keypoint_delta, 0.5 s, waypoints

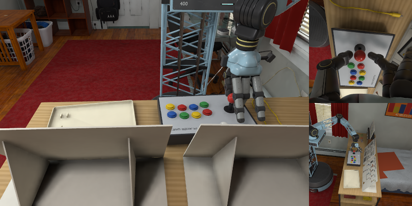R 266 432 625, 0 100 0, 12 0 -99, 43, tips 0 -35 176, 30 125 157, 0 32 178, -30 122 159. Camera 537, 0 59 81, 100 0 0

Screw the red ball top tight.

R501500501450499477544500521t500500500i500499501m500500499r500503497
